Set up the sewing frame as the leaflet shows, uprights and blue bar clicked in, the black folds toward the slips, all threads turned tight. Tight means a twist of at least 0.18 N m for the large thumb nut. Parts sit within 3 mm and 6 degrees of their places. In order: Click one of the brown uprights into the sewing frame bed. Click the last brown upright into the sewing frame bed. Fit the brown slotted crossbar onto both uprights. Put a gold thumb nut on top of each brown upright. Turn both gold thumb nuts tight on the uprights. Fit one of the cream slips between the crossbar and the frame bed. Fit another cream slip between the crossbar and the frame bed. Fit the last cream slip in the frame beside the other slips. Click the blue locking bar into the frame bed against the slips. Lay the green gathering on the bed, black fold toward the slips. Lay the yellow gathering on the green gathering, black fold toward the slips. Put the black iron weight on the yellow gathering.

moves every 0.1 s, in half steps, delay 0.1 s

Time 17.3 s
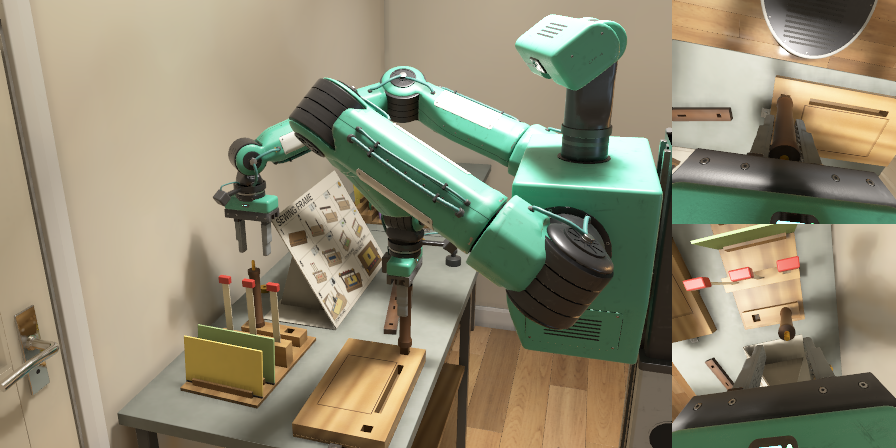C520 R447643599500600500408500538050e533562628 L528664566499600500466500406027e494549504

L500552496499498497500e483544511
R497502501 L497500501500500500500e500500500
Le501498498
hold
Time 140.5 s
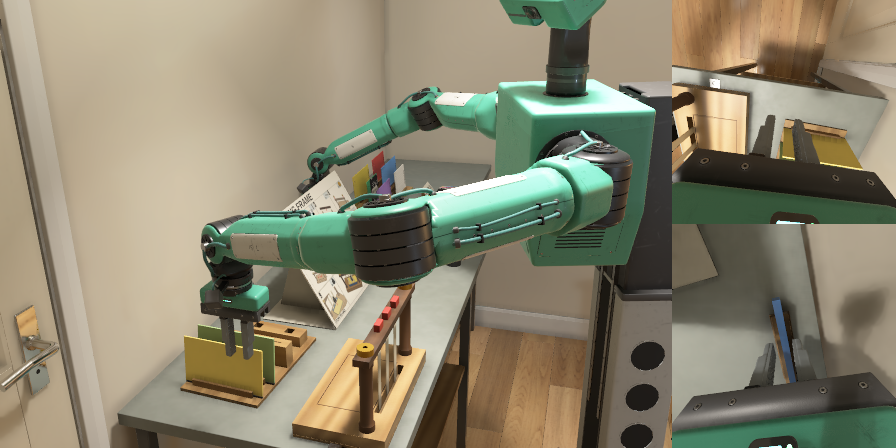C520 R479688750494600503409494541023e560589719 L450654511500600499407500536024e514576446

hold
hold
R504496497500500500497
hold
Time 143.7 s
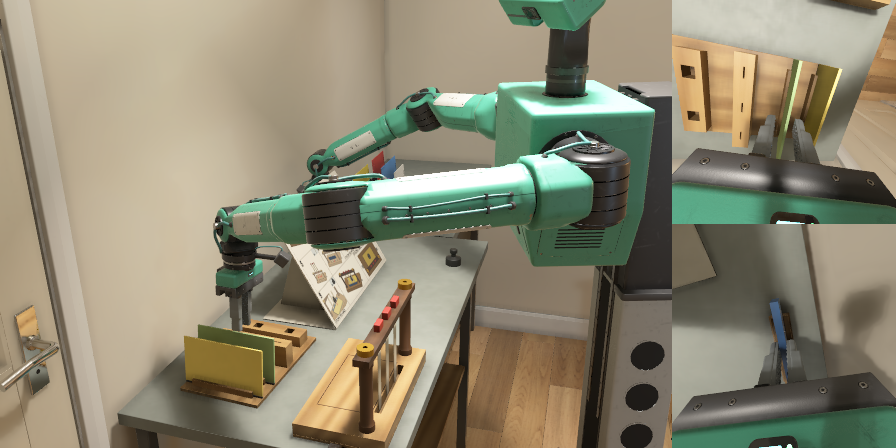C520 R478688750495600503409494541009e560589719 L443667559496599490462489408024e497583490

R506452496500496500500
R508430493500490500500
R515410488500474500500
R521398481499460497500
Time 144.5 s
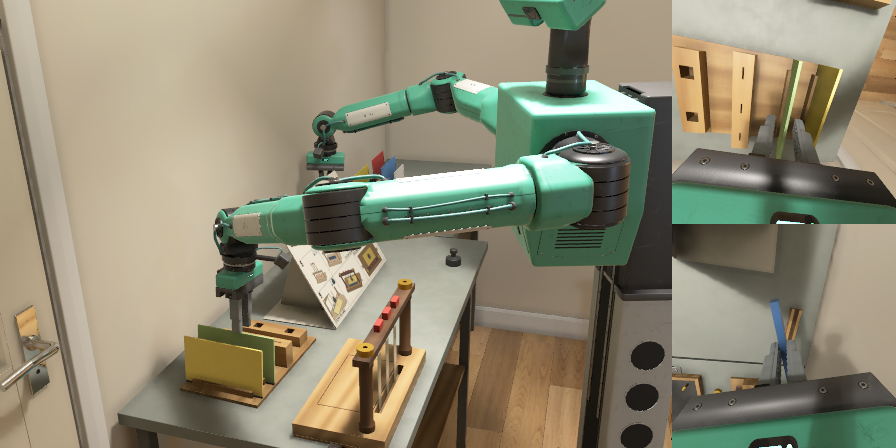C520 R486654743497600500400497493009e578578726 L444667559496599490462489408024e497583491

R534424457501444494500
R535428455501444494500
R537430449504444493500
R536430447504444493500
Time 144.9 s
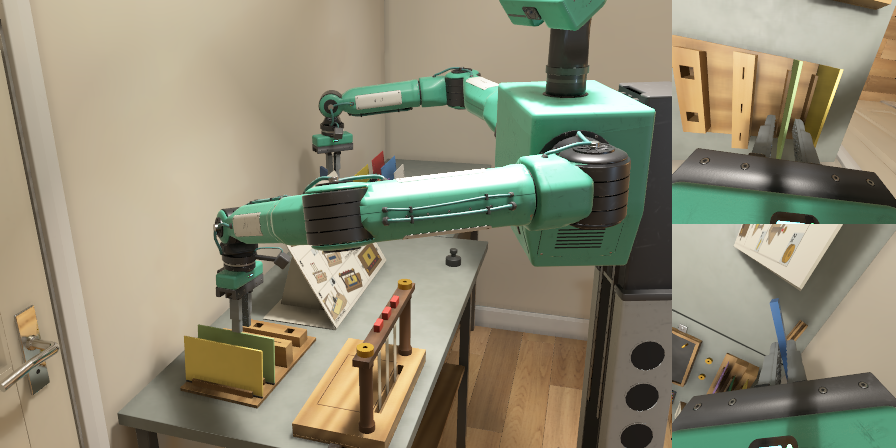C520 R493638733502600502412502452009e586577727 L444667559496599490462489408024e497583491

R536432444504444493500
R535432441505444496500
R537432436505446494500
R537432432507446495500
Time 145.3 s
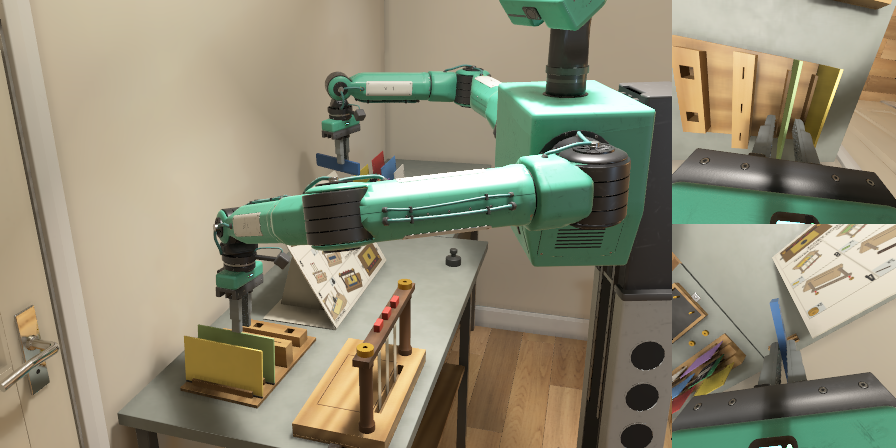C520 R499626723504600505435507424009e590576728 L444667559496599490462489408024e497583491

R535434428507448495500
R532436424506448496500
R534436416508448497500e490484497
R534436412509450496500e482478495
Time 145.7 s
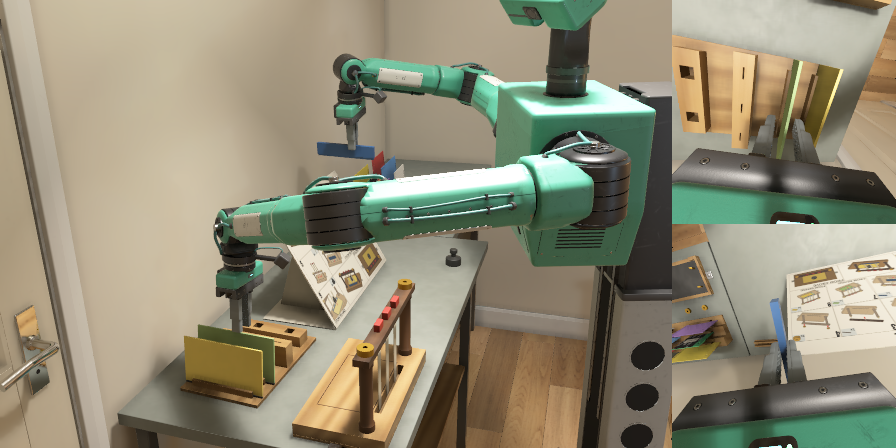C520 R506612707503599513470513405009e592576728 L444667559496599490462489408024e497583491

R533440405508452497500
R532442399510452498500
R531446397510454498500
R532452390509456500500
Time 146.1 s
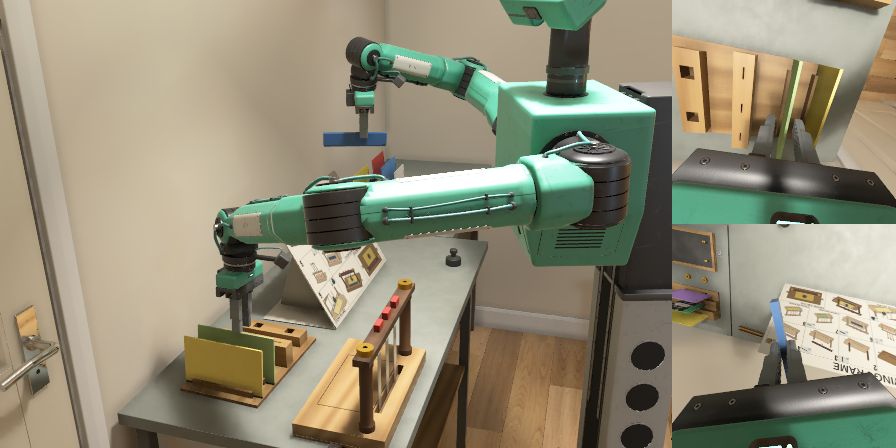C520 R512599687498598521506521402009e588571727 L444667559496599490462489408024e497583491

R530458385508460502500e440452481
R530462380508462502500e431442473
R530468376508462502500e423438467
R529474373508464502500e411434454
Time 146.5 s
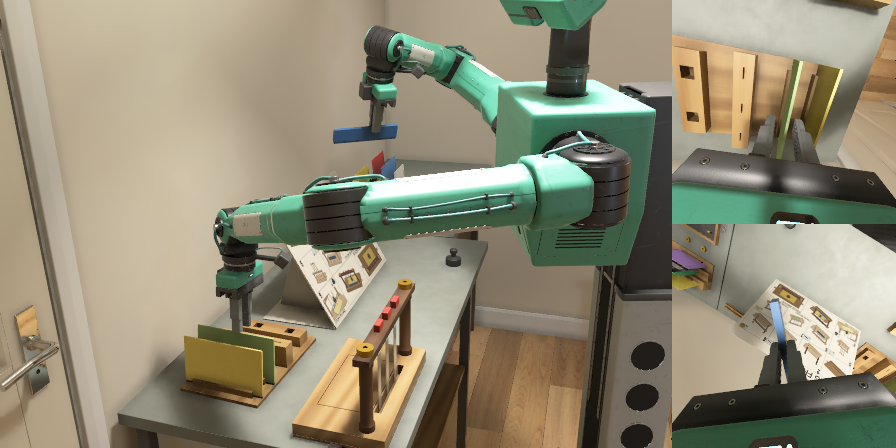C520 R519589659488596526537529412009e573559722 L444667559496599490462489408024e497583491

R527482368507466504500e411414441
R526490367507470504500e411404427
R527498368507472504500e406410411
R527506365507472504500e400420397
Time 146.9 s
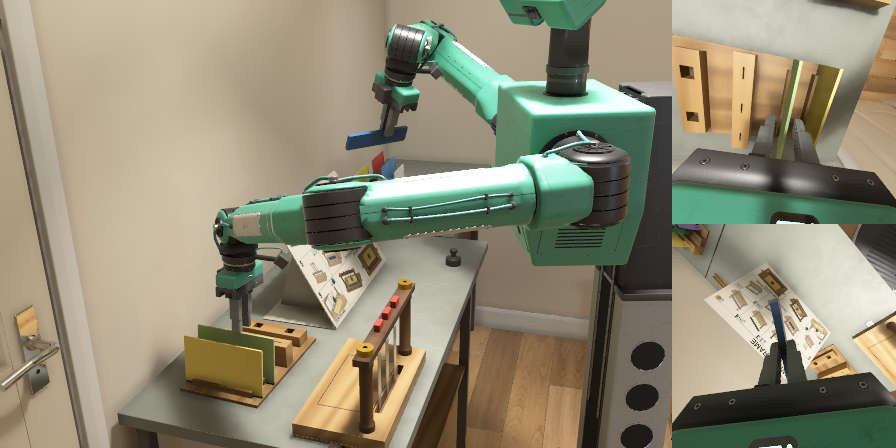C520 R523587635480594529554535424009e558544712 L444667559496599490462489408024e497583491

R524514366504474505500e402430380
R523520363504476505500e402438362
R524528366504478505500e409452350
R524536366504480505500e418464341
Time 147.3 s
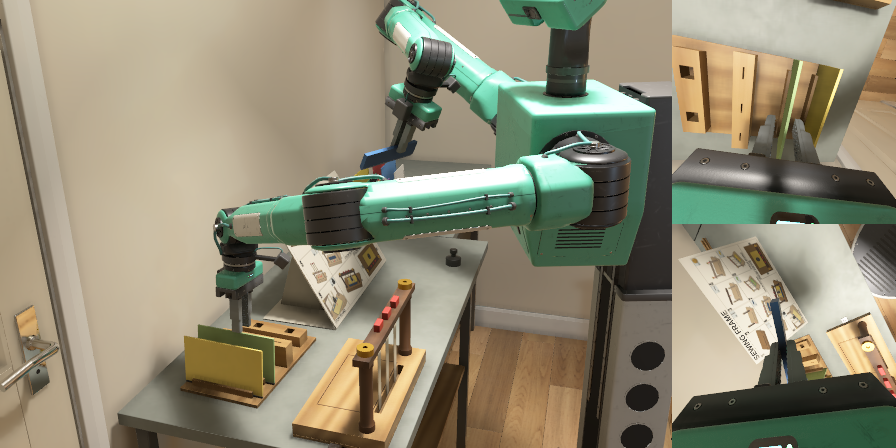C520 R527590607470591529566542437009e538527686 L444667559496599490462489408024e497583491

R521546367502480505500e428478335
R518554372502480505500e438494336
R518562377502482505500e450508335
R516570382502484505500e461524340
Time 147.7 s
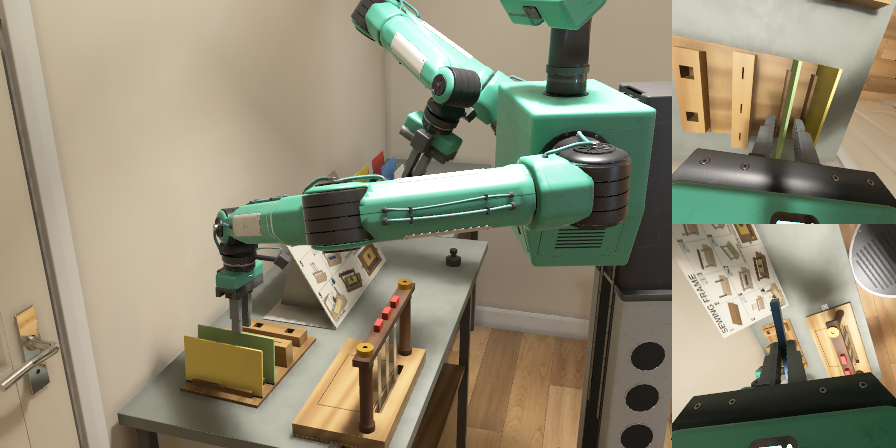C520 R531600580462588527573547450009e522521651 L444667559496599490462489408024e497583491

R514578386502484505500e470536348
R510588393503484504500e479546357
R507596403502486505500e476572371
R506604411500488504500
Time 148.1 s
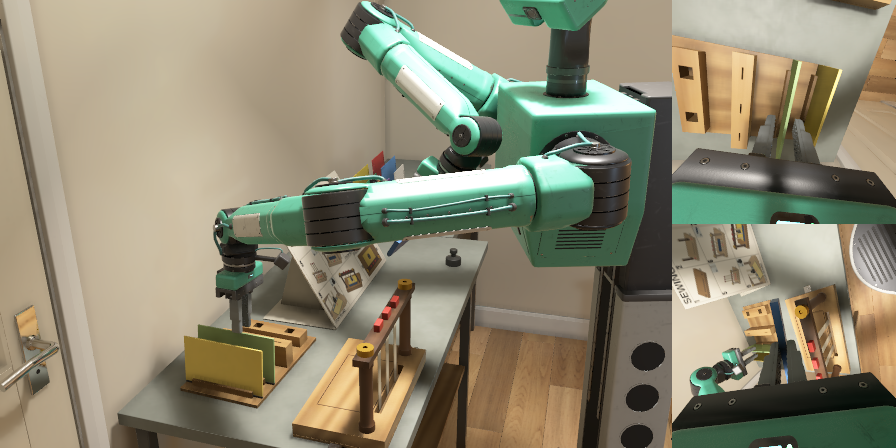C520 R533618556455586525576552460009e516527617 L444667558496599490462489408024e497583491

R502612422500488504500
R496620433500488504500e488598413
R493626444500488504500e469646446
R488628458500490504500e467666472
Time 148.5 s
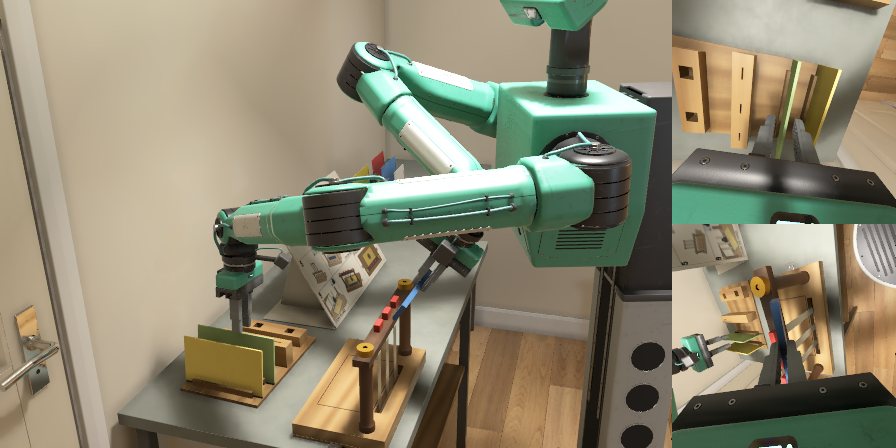C520 R532642540449583522577555468009e513545594 L444667558496599490462489408024e497583491

R483626476498492504500e476654494
R484618487499492502500e485648512 Le500502504
R487602495e488634528
R489582503499498502500e497600523
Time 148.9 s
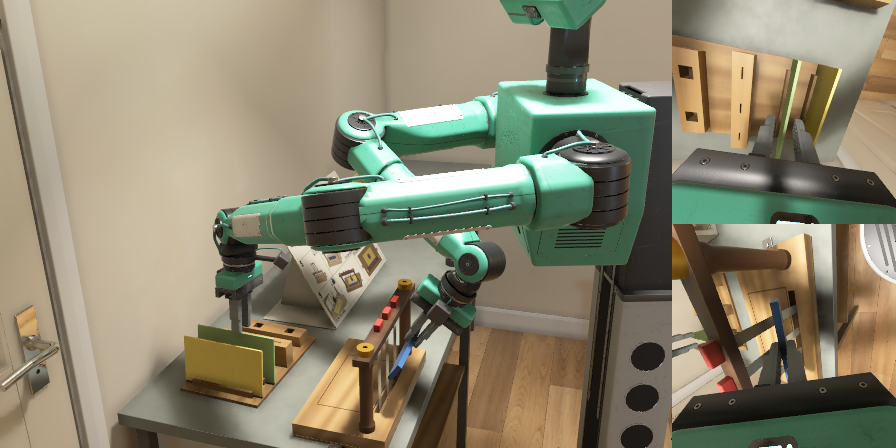C520 R528668535446582520578557473009e507578591 L443667558496599490462489408024e497583491

R493556505e500564518
R496532503e500536513
R499514502e499518511
Re499506506
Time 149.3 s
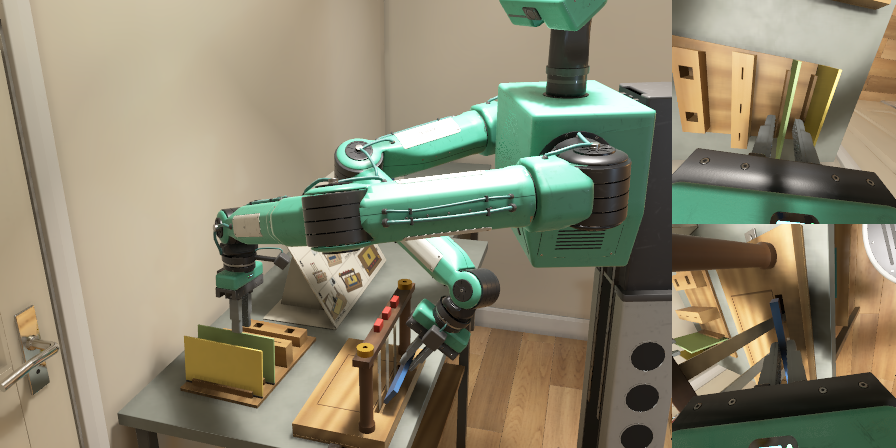C520 R526679536446582519577558474009e507594595 L444667558496599490462489408024e497583491

hold
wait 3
R503500504
hold
hold
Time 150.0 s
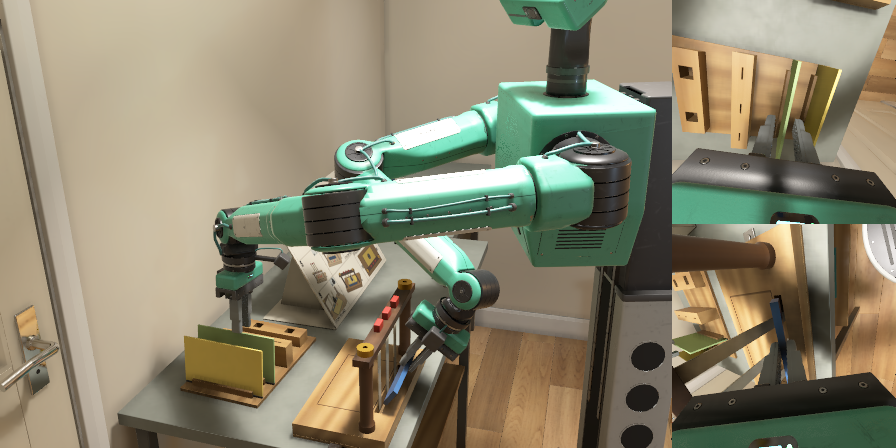C520 R526679536446582519577558473009e507595595 L444667558496599490462489408024e497583491

hold
R498502504501502498500
R494506504
R494510504501502498500
R496510503
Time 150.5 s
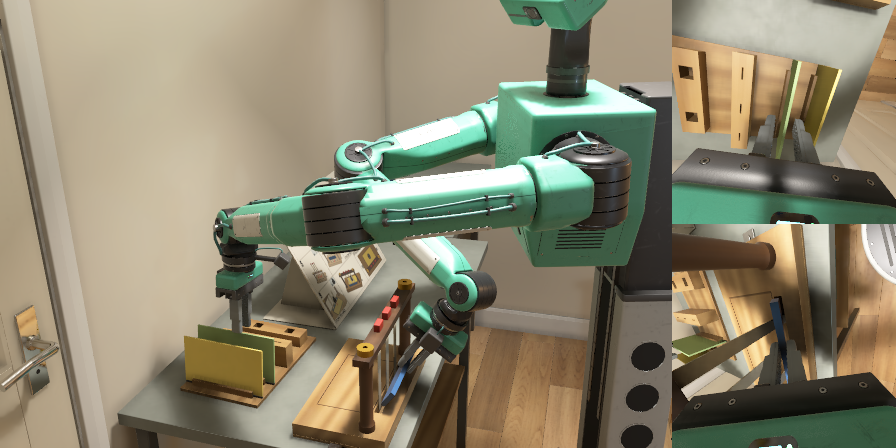C520 R524681537447582520578557473009e507595596 L444667558496599490462489408024e497583491

R496508503
R496508503
R495506504501500503500
R493502505
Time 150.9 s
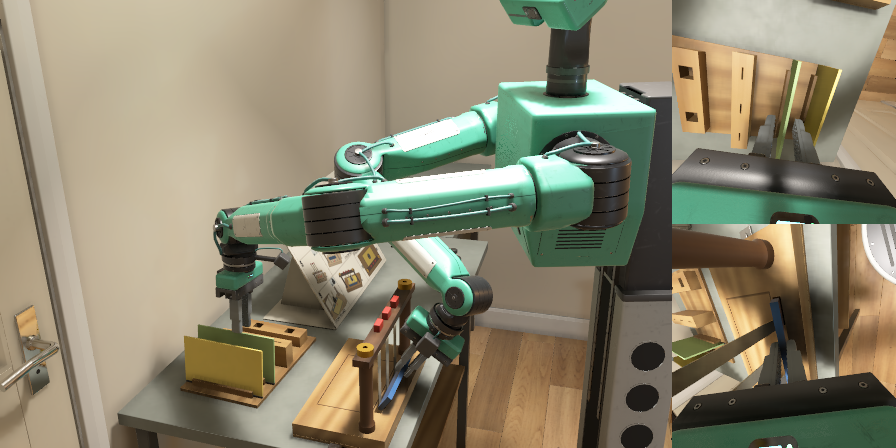C520 R523683537447582521578557473009e507596596 L444667558496599490462489408024e497583491

R489498503500500504500e498506508
R488498505502500505500e498520517
R487502507502500505500e498520517
R485506508e499518515
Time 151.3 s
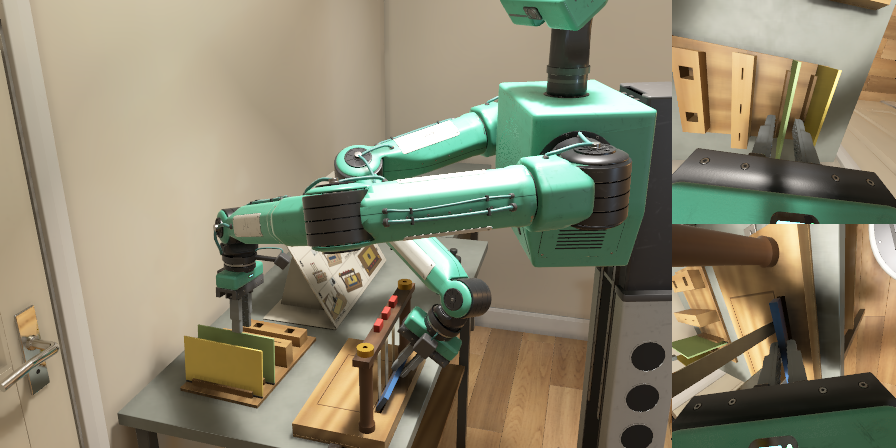C520 R521683538445581521576559474010e507599598 L444666558496599490462489408024e497583491

R483510507500500504496e499512511
R485508508500500504508e501510507
R487504507e500504504
R489504508503502504508
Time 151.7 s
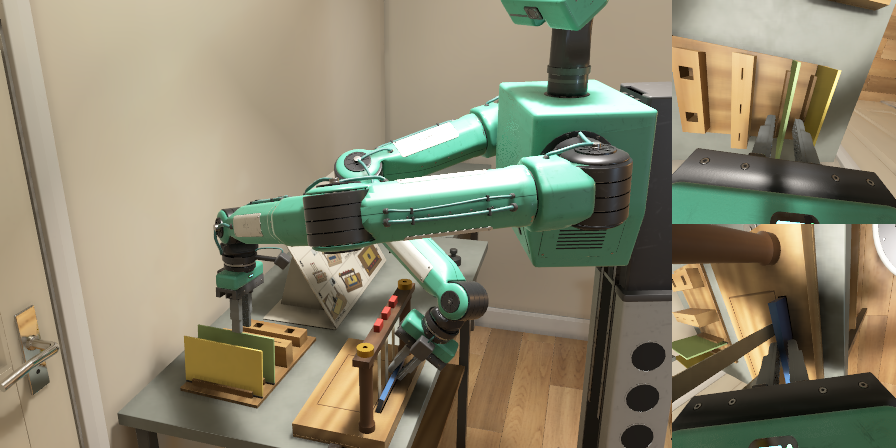C520 R520684538444580521576560474012e507601599 L444666558496599490462489408024e497583491

hold
R494500504501500503508
hold
R496500503501500503508
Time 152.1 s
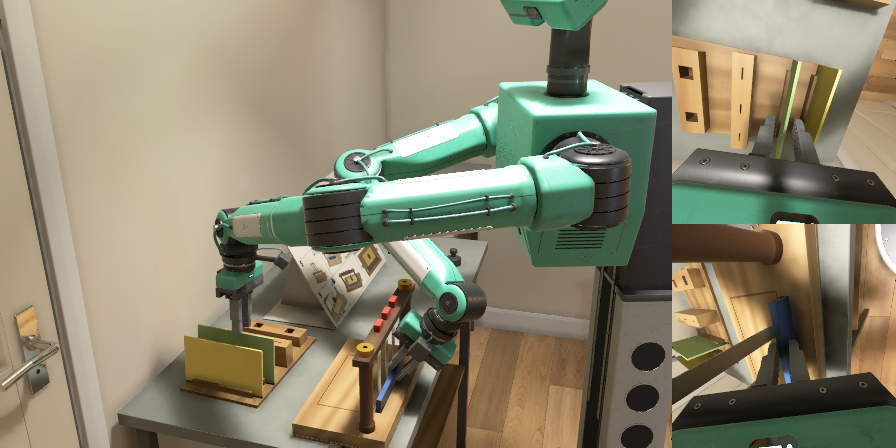C520 R519685538444580522576560474014e507601599 L444667558496599490462489408024e497583491

hold
R498500504
hold
R502498501500500500500
hold
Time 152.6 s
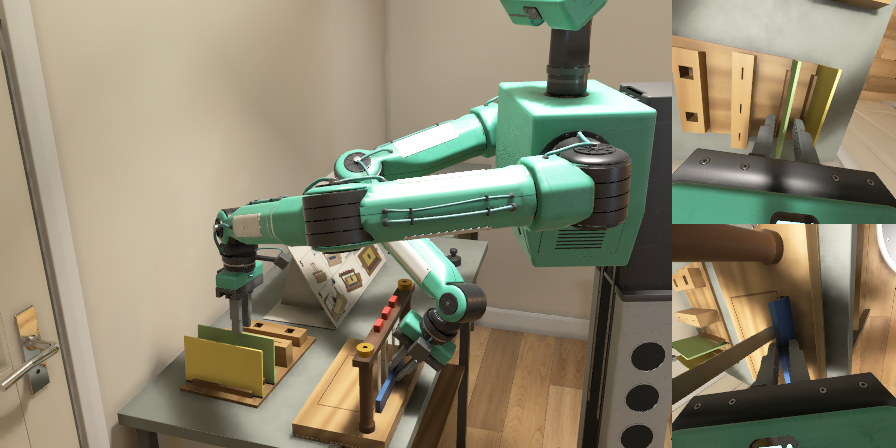C520 R519685538444580522575560474014e507601599 L444667558496599490462489408024e497583491

hold
hold
R501498503499500502510
R501498503499500502505
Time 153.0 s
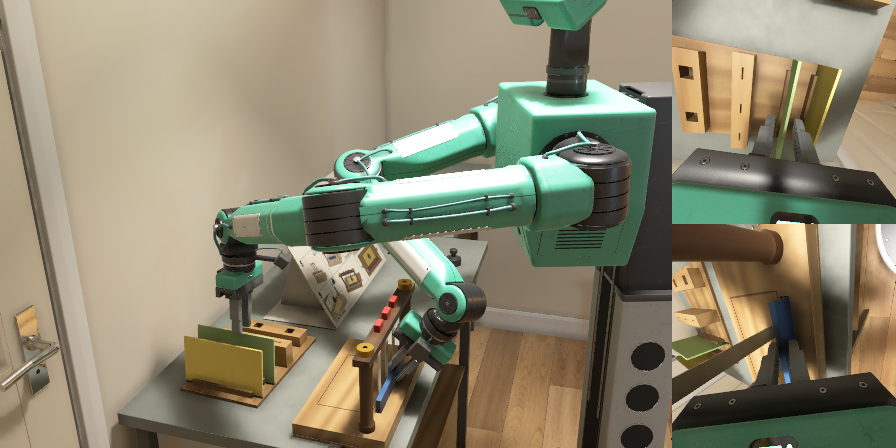C520 R519685538444580522576560474017e507601599 L444667558496599490462489408024e497583491

hold
hold
hold
R502492501500500504500
R503486504498498508491
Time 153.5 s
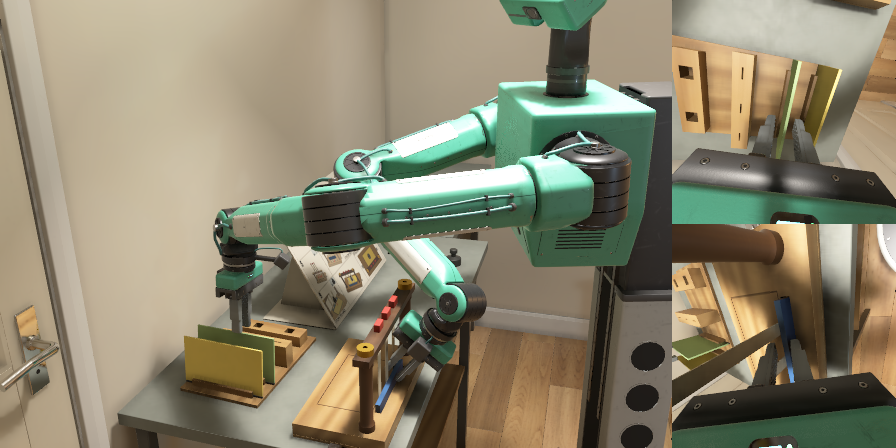C520 R519685538443580522575561474019e507601599 L444667558496599490462489408024e497583491

R500486504498498508500
R495492504500500504491
R495498504
R495502504 L502498501
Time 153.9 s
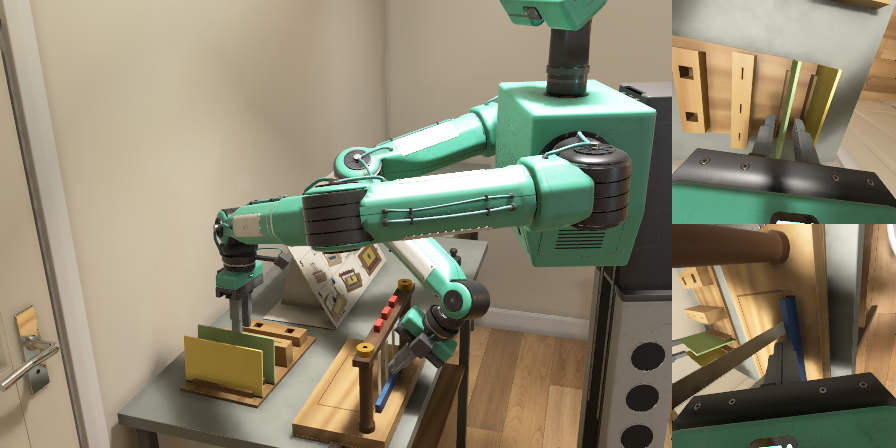C520 R519682539440577521573564474000e507599598 L444667558496599490462489408024e497583491

R496504503
R499508502
R502512501
R502514501
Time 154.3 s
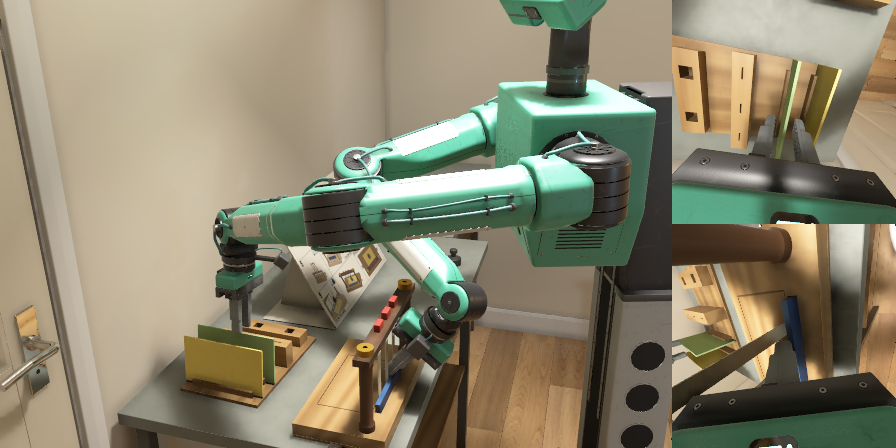C520 R517684539440577521572564474000e507600599 L444667558496599490462489408024e497583491

R502516501
hold
hold
hold
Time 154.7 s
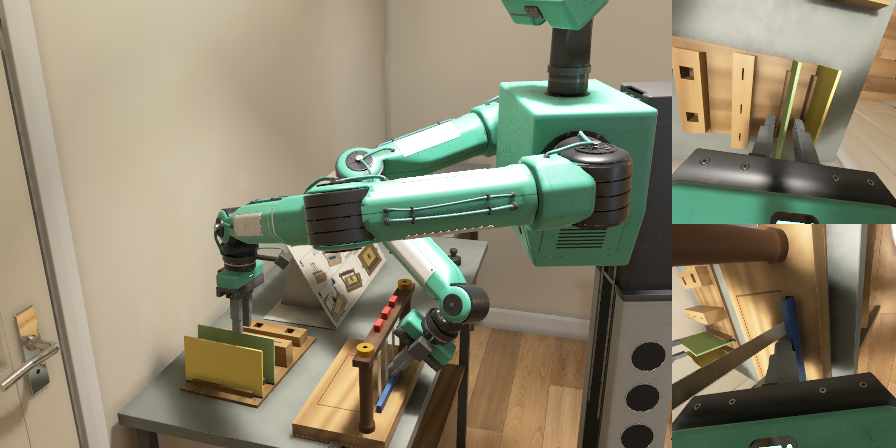C520 R518684539439576521572565474000e507600598 L444667558496599490462489408024e497583491

L496500498
L494502495501502503497
L496512495
L497522496501500503497
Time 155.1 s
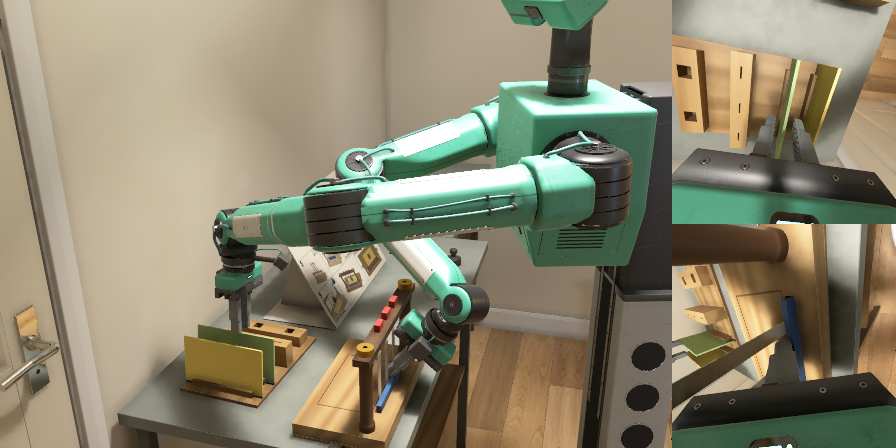C520 R518684539439576521572565474000e508600598 L443667558495599490462489408021e497584491

L498518499500500500500
L500508500500500500497
hold
hold
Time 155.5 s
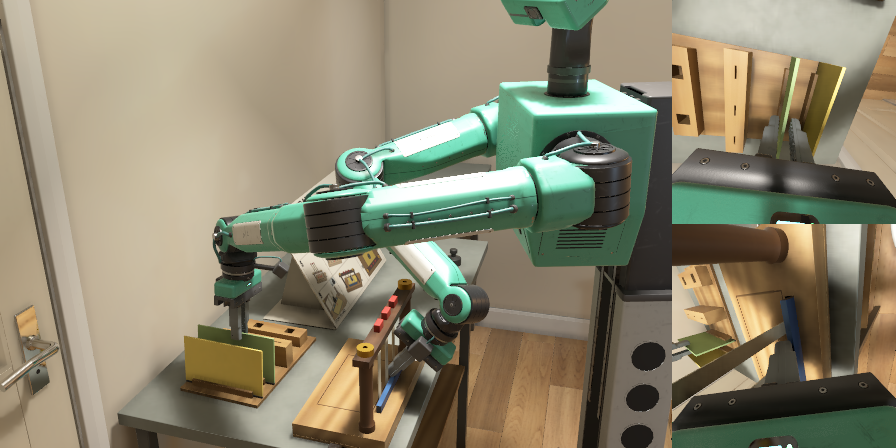C520 R518684539439576521572565475000e507600598 L442671557495599491462489408015e497586491

hold
L500498500500500500497
hold
L500498500500500500497
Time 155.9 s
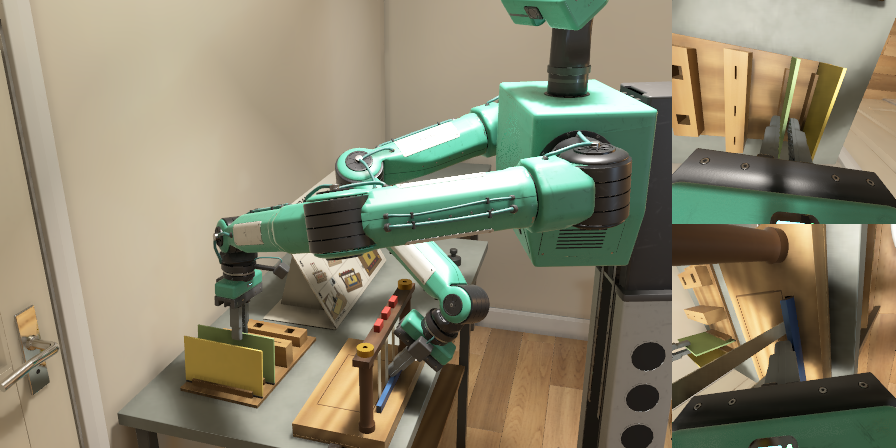C520 R518684539439576521572565475000e507600598 L442671557495599491462489408012e497586491

hold
L502498501500500500497
hold
hold
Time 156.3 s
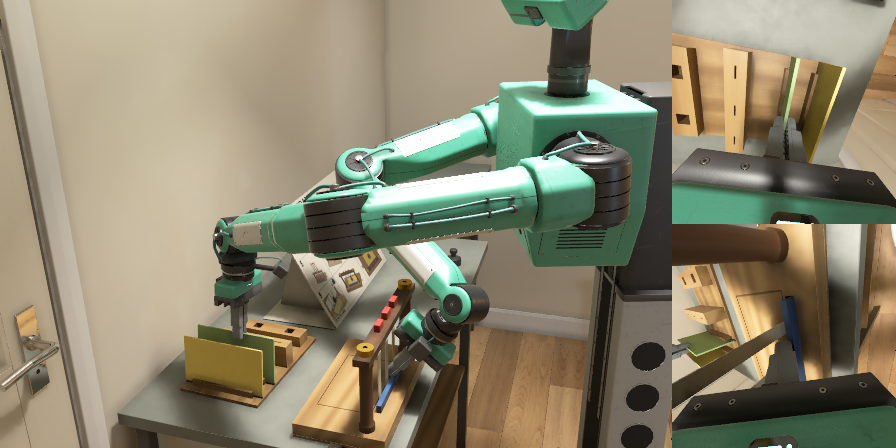C520 R518684539439576521572565475000e507600598 L442671557495599491462489408004e497586491

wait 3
R508502502 L502490501
R519486498497500496510 L501478503
R538460492493508496509e498498504 L503458504
R548440493487518495526e498502508 L508440506
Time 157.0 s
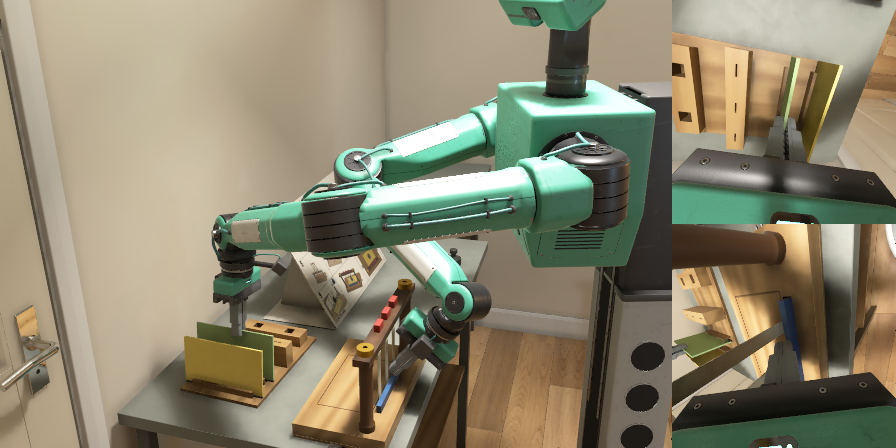C520 R520682538440577521573563473009e507600598 L442668557495599491462490408003e497585490

R551448501479530493500 L510426507497496501500
R543464513472538493533e498510517 L509422509497488501500e499456506
R536478525471544496500e495522536 L516410508495474502500
R532488534471546499500e493510535 L528404503490462502500
